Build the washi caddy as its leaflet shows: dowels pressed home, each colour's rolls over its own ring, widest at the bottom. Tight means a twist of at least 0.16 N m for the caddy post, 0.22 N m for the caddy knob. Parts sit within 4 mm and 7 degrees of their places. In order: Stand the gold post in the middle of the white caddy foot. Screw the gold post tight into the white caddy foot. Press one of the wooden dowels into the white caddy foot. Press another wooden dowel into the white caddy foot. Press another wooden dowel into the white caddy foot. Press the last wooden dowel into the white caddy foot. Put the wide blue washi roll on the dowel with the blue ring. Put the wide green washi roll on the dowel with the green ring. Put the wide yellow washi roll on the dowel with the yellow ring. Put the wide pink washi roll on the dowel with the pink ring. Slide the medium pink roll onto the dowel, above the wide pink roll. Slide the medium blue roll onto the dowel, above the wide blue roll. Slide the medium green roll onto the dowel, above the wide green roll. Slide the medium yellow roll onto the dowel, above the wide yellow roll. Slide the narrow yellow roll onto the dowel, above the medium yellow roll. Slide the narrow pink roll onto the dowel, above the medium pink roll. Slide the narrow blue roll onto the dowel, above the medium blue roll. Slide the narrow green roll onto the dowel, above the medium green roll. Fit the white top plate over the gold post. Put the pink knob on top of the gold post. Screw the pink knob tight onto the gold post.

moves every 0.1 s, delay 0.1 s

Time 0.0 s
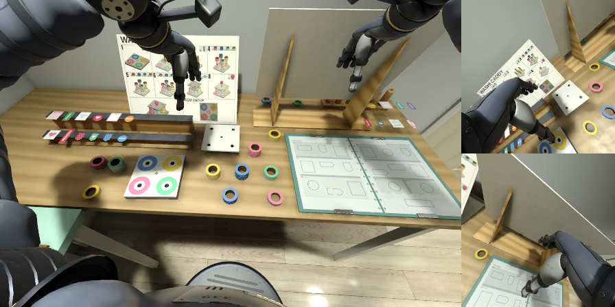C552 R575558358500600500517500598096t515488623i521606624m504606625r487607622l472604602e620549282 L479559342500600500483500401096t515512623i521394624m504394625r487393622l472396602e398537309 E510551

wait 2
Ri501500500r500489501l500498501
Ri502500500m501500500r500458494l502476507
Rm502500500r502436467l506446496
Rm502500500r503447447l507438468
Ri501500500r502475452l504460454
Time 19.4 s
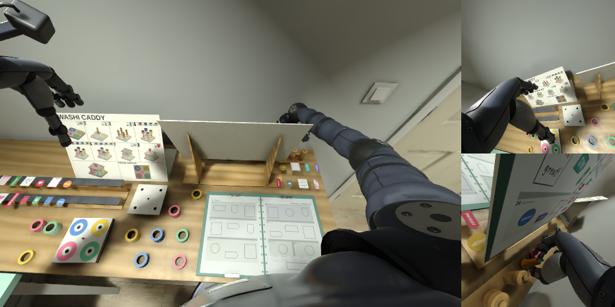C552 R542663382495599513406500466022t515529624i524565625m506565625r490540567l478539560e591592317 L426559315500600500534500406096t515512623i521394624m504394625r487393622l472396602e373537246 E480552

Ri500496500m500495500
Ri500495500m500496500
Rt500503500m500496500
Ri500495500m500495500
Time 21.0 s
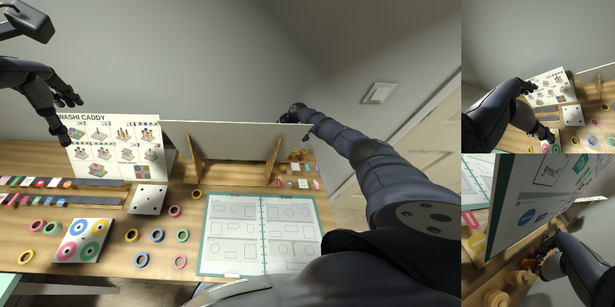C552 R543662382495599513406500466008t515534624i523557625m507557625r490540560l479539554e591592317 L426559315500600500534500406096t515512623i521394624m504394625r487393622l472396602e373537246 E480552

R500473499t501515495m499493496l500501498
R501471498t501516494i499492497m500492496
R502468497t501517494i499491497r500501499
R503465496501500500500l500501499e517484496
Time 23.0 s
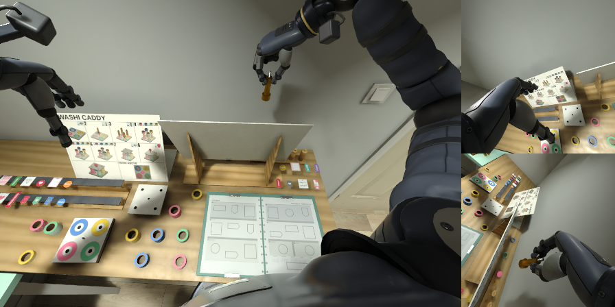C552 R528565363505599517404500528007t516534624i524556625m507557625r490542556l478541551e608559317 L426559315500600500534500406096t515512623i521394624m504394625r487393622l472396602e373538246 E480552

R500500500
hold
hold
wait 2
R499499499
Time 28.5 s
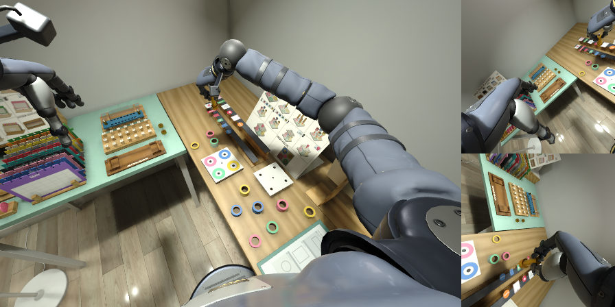C552 R483608395515594531410501543008t515534624i523556625m506556625r490543556l478541551e565577333 L426559315500600500534500406096t515512623i521394624m504394625r487393622l472396602e373537246 E480552

R488555478497522503500
R500553472496526505500
R512549469495530506500
R524543468495531508500
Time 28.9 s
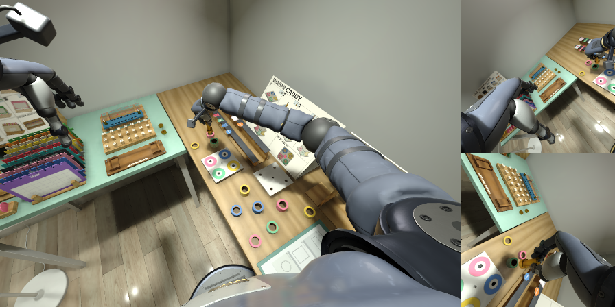C552 R480632384519596519430500572008t515534624i523556625m506556625r490543556l478541551e563592327 L426559315500600500534500406096t515512623i521394624m504394625r487393622l472396602e373537246 E480552

R532536470495530508500e522525481
R528529478496522506500
R518522487498513504500
R508512495499506501500
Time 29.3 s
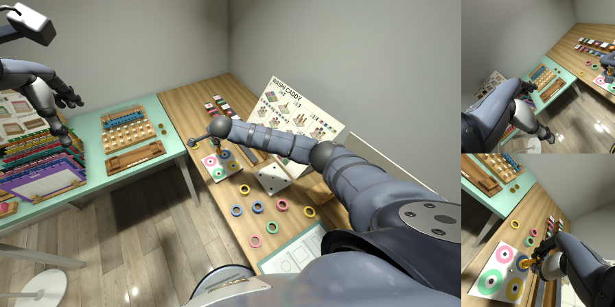C552 R490646373514599507460499592008t515534624i523556625m506556625r490543556l478541551e569599321 L426559315500600500534500406096t515512623i521394624m504394625r487393622l472396602e373538246 E480552

R501504499
hold
R500499499500500500500
hold
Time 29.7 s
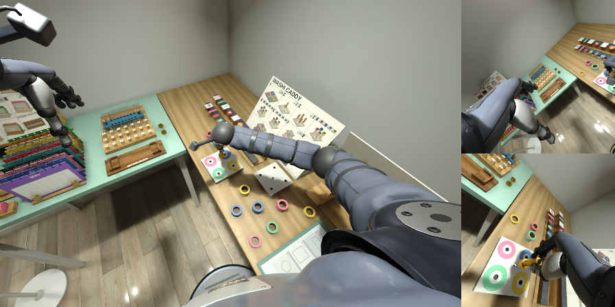C552 R492649372514599506465500594008t515534624i523556625m506556625r490543556l478541551e571601319 L426559315500600500534500406096t515512623i521394624m504394625r487393622l472396602e373538246 E480552

R501501500
R500508500
R500516500500500501500
R500519500t500517494i499492497
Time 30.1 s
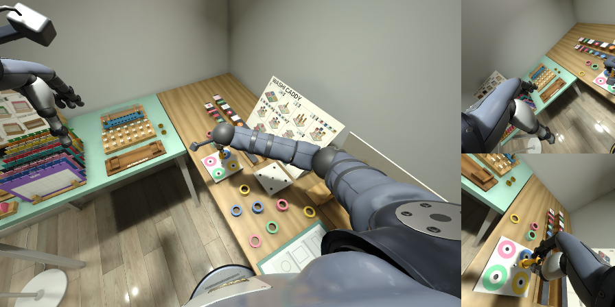C552 R492651372514599506465499594008t515534624i523556625m506556625r490543556l478541551e571602319 L426559315500600500534500406096t515512623i521394624m504394625r487393622l472396602e373538246 E480552

R500517500500500501500
R500510499
hold
hold
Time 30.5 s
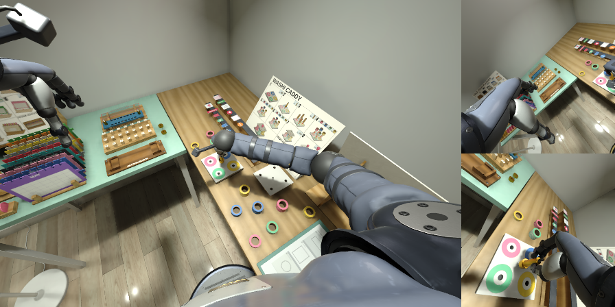C552 R492658372512599506465499594007t515534624i524556625m506557625r490543556l478541551e570604317 L426559315500600500534500406096t515512623i521394624m504394625r487393622l472396602e373538246 E480552

R500499500
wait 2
R501499500
hold
R501499500
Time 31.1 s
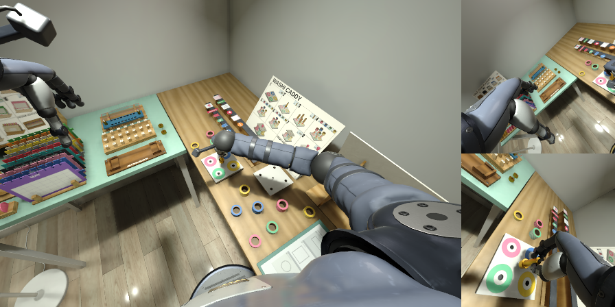C552 R492658372512599506465499594007t515534624i524556625m506557625r490543556l478541551e571604317 L426559315500600500534500406096t515512623i521394624m504394625r487393622l472396602e373538246 E480552

hold
hold
hold
R500500500
R499502500
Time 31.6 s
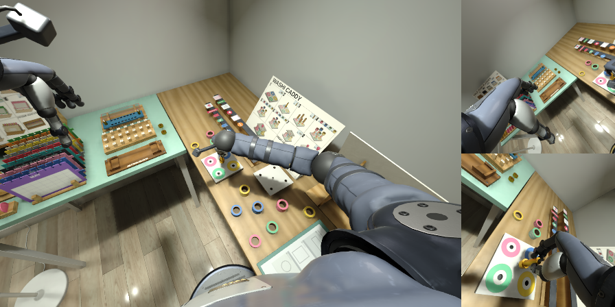C552 R492658372512599506465499594007t515534624i524556625m506557625r490543556l478541551e571604317 L426559315500600500534500406096t515512623i521394624m504394625r487393622l472396602e373538246 E480552

R499504499
R499504499
R499504500
R499504500
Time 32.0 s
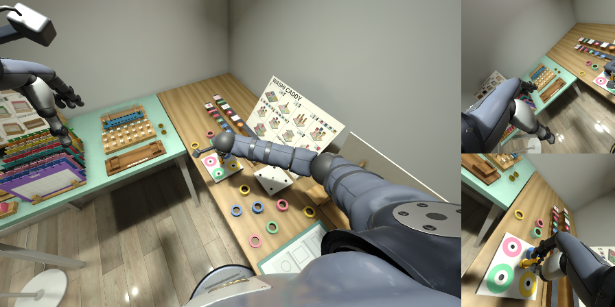C552 R492659372512599506465499594007t515534624i524556625m506557625r490543556l478541551e570605316 L426559315500600500534500406096t515512623i521394624m504394625r487393622l472396602e373538246 E480552

R500504499
R500503500
R500502500
R500501500
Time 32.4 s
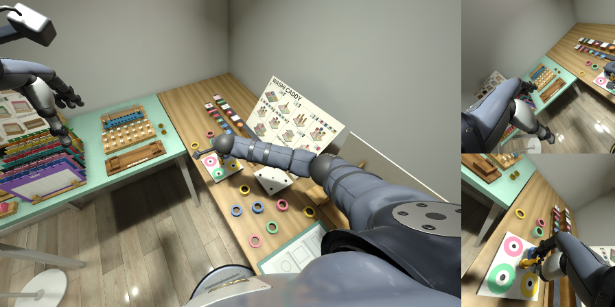C552 R492661372512599506465499594007t514534624i524556625m506557625r490543556l478541551e570606316 L426559315500600500534500406096t515512623i521394624m504394625r487393622l472396602e373538246 E480552

R500499500
hold
hold
hold
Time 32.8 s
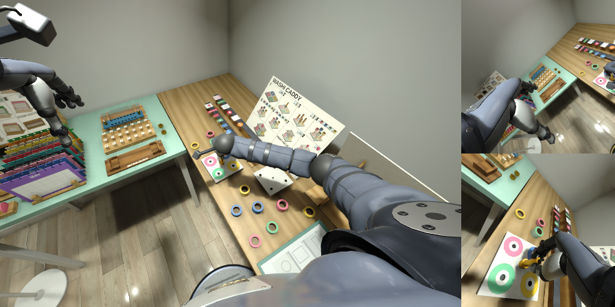C552 R492661372512599506465499594007t514534624i524556625m506557625r490543556l478541551e570606316 L426559315500600500534500406096t515512623i521394624m504394625r487393622l472396602e373538246 E480552

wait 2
R499500500t501509498i499496499m500495498
Rt500501500i500501500m500499500
Rt500499500i500502500m500502500
Rt500498500i500503500m500503500
Rt500497500i500504500m500504500
Rt500492500i500509500m500509500r500499502l500499501
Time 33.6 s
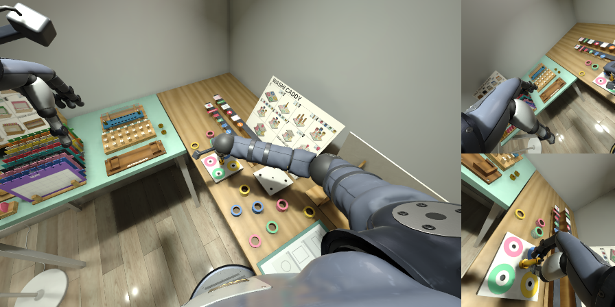C552 R492661372512599506465499594013t514531625i524558625m506559626r490543556l478541551e570606316 L426559315500600500534500406096t515512623i521394624m504394625r487393622l472396602e373538246 E480552

Rt501489500i500512500m500512500r500498506l501498505
Rt501493500r500499504l500499504
Rr500497504l500499503
Rr500499505l500499504
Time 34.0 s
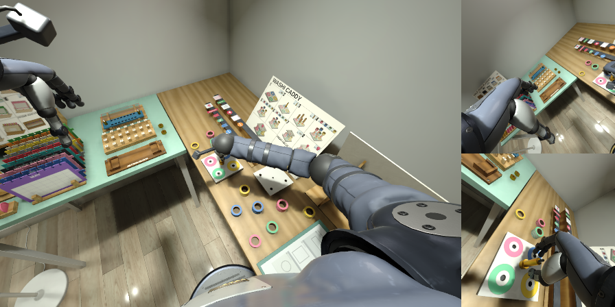C552 R492661372512599506465499594034t515522625i524570625m506571626r490541560l478540555e570606316 L426559315500600500534500406096t515512623i521394624m504394625r487393622l472396602e373538246 E480552

Rl501499504
Rl501500504
R501504500499500502500r500500502
R501511500498500504500r500500501
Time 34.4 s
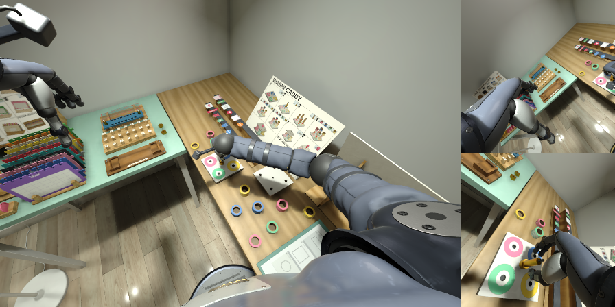C552 R492661372512599505465499594034t515522625i524571625m506572626r490540565l479539559e570606316 L426559315500600500534500406096t515512623i521394624m504394625r487393622l472396602e373538246 E480552

R501516501498500505500
R501518501497500506500
R501518500497500506500t500504499i499498499m500498499
R502516501498500505500t501510498i499495499m500495498r500501499l500500499
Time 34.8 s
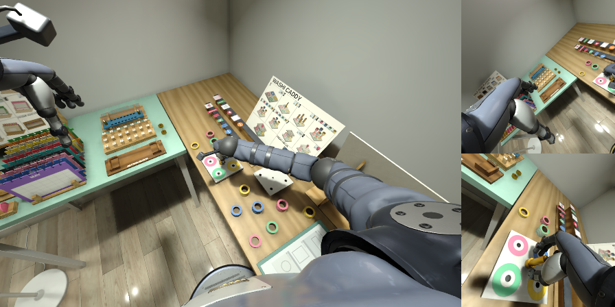C552 R492668372504600501465500594034t515522625i524571625m506572626r490540566l479539559e571607314 L426559315500600500534500406096t515512623i521394624m504394625r487393622l472396602e373538246 E480552

R501512500499500504500t500504499i500498500m500498499r500501500l501500500
Rt501509498i500496499m500496499r500501498l500500498
Rt501514497i499494499m500494499r500500497l501500497
Rt501513497r500500497
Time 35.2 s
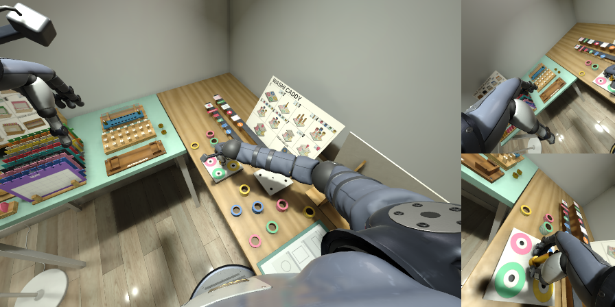C552 R492672372500600500465500594023t516529623i524566624m506567624r490541565l479539558e571609312 L426559315500600500534500406096t515512623i521394624m504394625r487393622l472396602e373538246 E480552

Rt501509498i500498500m500497499r500500497l501501497
Rt501513496i500497499m500496498r500500497
Rl500500498
Rt501516495i499493498m500493498r500500497l500500498
Ri499494499l500500498
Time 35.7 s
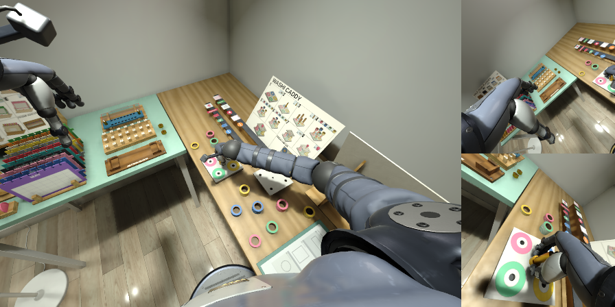C552 R492673372500600500465500594017t516531623i523563624m506564623r490540560l479540554e572609312 L426559315500600500534500406096t515512623i521394624m504394625r487393622l472396602e373538246 E480552

Rr500501497l500501498
Rt501516495l500501498
R500500502500511500500m499494498
R500500503500529499500t502517495r500501499l500501499
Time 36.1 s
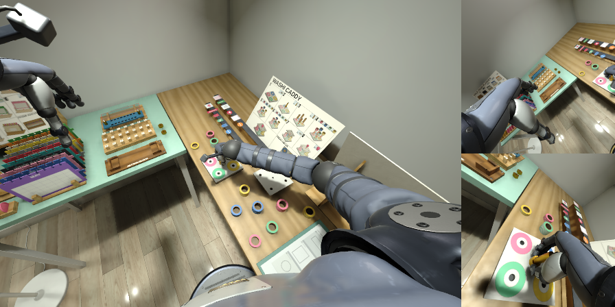C552 R492672372499600500467500594017t515531623i523562624m507564624r490541557l478541552e572609312 L426559315500600500534500406096t515512623i521394624m504394625r487393622l472396602e373538246 E480552

R500500503500543499500e464512495
R501500503500548499500
R501500504501548499500r499501499
R501500503501548499500
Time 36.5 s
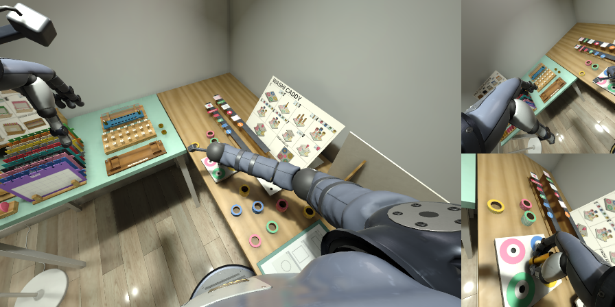C552 R492673373499600499528501596017t515531624i523562624m506563624r490542557l478542551e559614310 L426559316500600500534500406096t515512623i521394624m504394625r487393622l472396602e373538247 E480552

R501500503500548499500
R501500502500548499500
R501500502500544499500e450478507
R501500501500538499500e459471512
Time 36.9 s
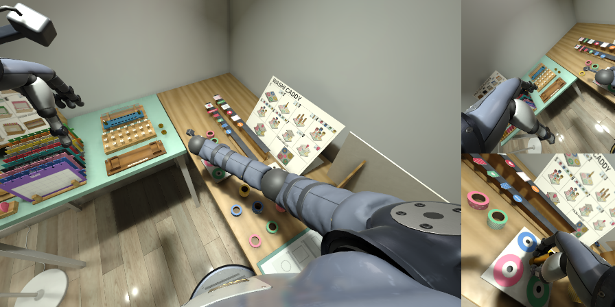C552 R492673373499600499584501555016t515531624i523562624m506564624r490543556l478542551e536612309 L426559316500600500534500406096t515512623i521394624m504394625r487393622l472396602e373538247 E480552

R501500501500533499500e462465514
R502500501500525499500t501508498i500498499m500497499
R502500501501513499500t500499500i500499500m500499500
Rt500498500i500501500m500501500e497493504
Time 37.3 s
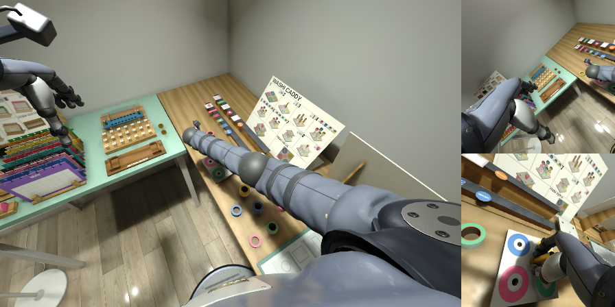C552 R492673373500600500599500515017t514531624i523562624m506564624r490543556l478542551e520600313 L426559315500600500534500406096t515512623i521394624m504394625r487393622l472396602e373537246 E480552

Rt500497500i500503500m500503500
Rt501498500i500503500m500503500
hold
Rt501499500m500500499
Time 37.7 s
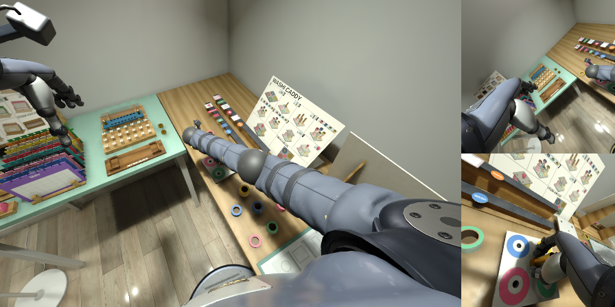C552 R492672373500600500599500514024t514527624i523565624m506567624r490543556l478542551e519598314 L426559315500600500534500406096t515512623i521394624m504394625r487393622l472396602e373537246 E480552

Rm500499500
hold
Rt500499500i500501500m500501501r500499502l500499502
R500499501500493500500t500498501i500503501r500499504l501498503
R500499501500480500500m501502501r501497505l501498506e532514505
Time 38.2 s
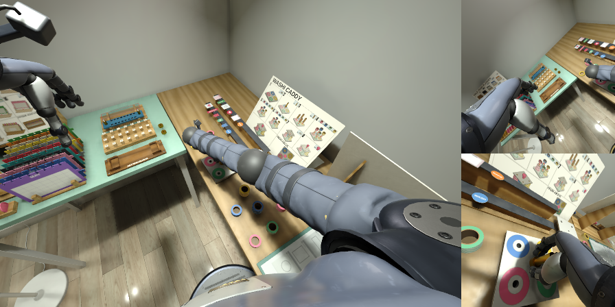C552 R492672373500600500599500515025t515526624i523566624m506567624r490542557l478541552e521599314 L426559315500600500534500406096t515512623i521394624m504394625r487393622l472396602e373537246 E480552

R501500499499471500500i501503501r500499506l500499503
R501501498499465500500r500500504l500500502
R500500500500458501500m500501500r500501503l500500502
R500500500500452501500r500500502
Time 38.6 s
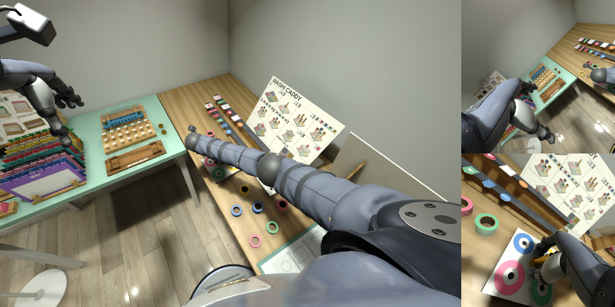C552 R492672373501600500586500552029t514525625i524569625m506569625r490540563l478540556e535605315 L426559315500600500534500406096t515512623i521394624m504394625r487393622l472396602e373538246 E480552

R500501499500450500500r500500502
R500500500500450500500l500500502
R499499500499450501500r500500501
R499500500499449501500l501500501e544484507
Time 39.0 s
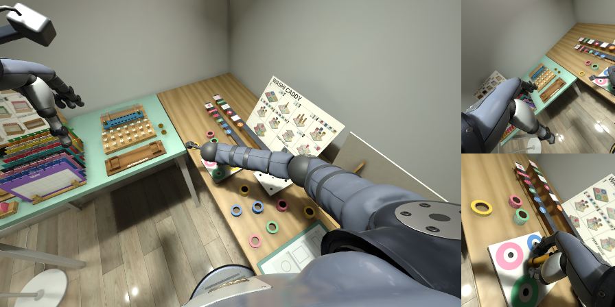C552 R492673373501600500519500598030t515525625i524569626m506569625r490541565l478539559e563605318 L426559315500600500534500406096t515512623i521394624m504394625r487393622l472396602e373538246 E480552

R500500501500449501500
R500499501500452501500t500501500i500499500m500499500
R500499500499456502500e519474512
R500498502499460502500t500503500i500498500
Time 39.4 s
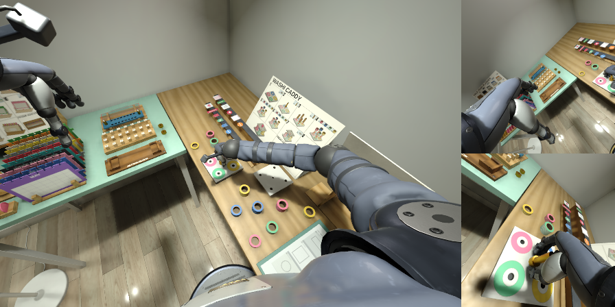C552 R492673372502600500455501589029t515525625i524569626m506569625r490541566l479539559e573599320 L426559315500600500534500406096t515512623i521394624m504394625r487393622l472396602e373538246 E480552

R500497504500473501500t500506500i500494500m500495500
R499498504501489501500t500506500
R499499502t500506500i500494500m500495500
Rt500501499i500494500m500495500
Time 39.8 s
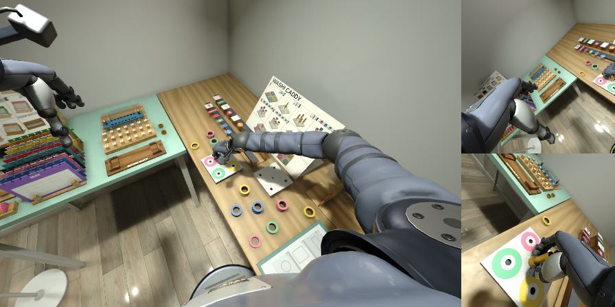C552 R492673372501600500423501563022t515528625i524564626m506565625r490541566l479539559e576591324 L426560315500600500534500406096t515512623i521394624m504394625r487393622l472396602e373538246 E480552

Ri500499500m500495500
Rm500495500
Ri499500499m500495500
Rt501507499i499494499m500499499
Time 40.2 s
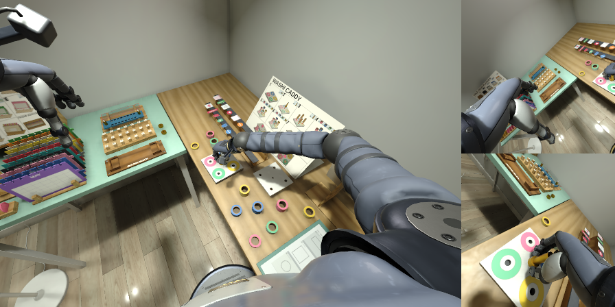C552 R492673373500600500423500564019t515527625i524562626m506560625r490541566l479539559e576591324 L426560315500600500534500406096t515512623i521394624m504394625r487393622l472396602e373538246 E480552

Rt501515497i499491498m500496498r500500497l500500498
Rt501515496i499492498
Rt501516495i498492497m500495497r500500497l501500497
Rt501516495i498491497r500500497
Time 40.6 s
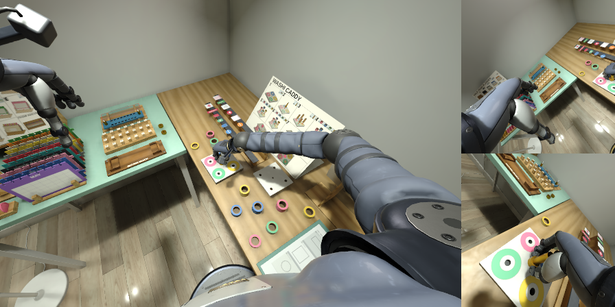C552 R492673373500600500423500564017t515528625i525561626m506559625r490541564l479540558e576591325 L426559315500600500534500406096t515512623i521394624m504394625r487393622l472396602e373538246 E480552

Rm499495497l501501498
Rt501516495r500500497l500500498
Rt501517495r500500497l500500498
Ri498490497m500495498l500500498
Rt502517495r500501497l500501498
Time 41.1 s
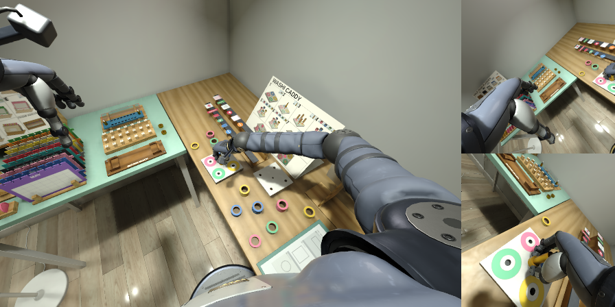C552 R492673373500600500423500564016t515529624i524561626m506559624r490540559l479540554e576591324 L426559315500600500534500406096t515512623i521394624m504394625r487393622l472396602e373538246 E480552

Rt502518495l500501498
R500499500500501500500m500494498
R499500499499511500500t502519494i498489496r499501499l500501499
R499500500499526500500l500501499e498524486
R500500500500536500500t503520494m500493497r500501499
